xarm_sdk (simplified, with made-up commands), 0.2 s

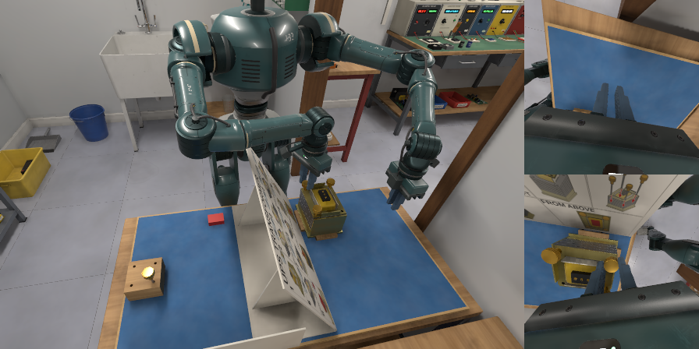R 388 13 133, 0 0 -100, -99 -15 0, 24. L 541 226 104, 0 0 -100, 97 -23 0, 13. Base. Camera 869 -382 693, -67 34 -66, 42 91 4
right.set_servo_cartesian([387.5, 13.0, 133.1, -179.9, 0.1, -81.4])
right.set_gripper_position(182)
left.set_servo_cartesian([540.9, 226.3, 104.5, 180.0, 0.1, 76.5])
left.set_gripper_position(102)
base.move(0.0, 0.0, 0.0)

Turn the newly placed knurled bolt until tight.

right.set_servo_cartesian([388.5, 11.3, 133.1, -179.7, -0.3, -79.6])
right.set_gripper_position(259)
left.set_servo_cartesian([540.9, 226.0, 104.4, 180.0, 0.1, 76.5])
